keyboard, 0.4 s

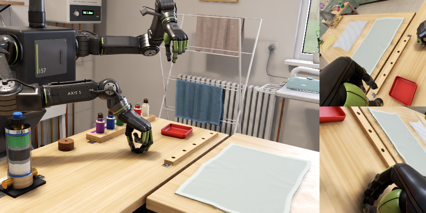R -44 459 1143, 0 100 -1, 100 0 -3, 12, tips 15 32 124, 24 58 125, 6 60 125, -10 40 65, -21 39 59. L 58 194 1418, 0 100 0, -50 0 87, 8, tips 15 -30 125, 16 -64 126, 6 -43 74, -10 -40 66, -21 -39 59. Base. Camera 476, 2 26 96, 100 -6 0

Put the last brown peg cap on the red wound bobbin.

R> r10 w6 q1 x12 thumb 0 1 0 index -1 -2 0 middle 0 -1 0 ring 0 0 -3 little 0 0 -3
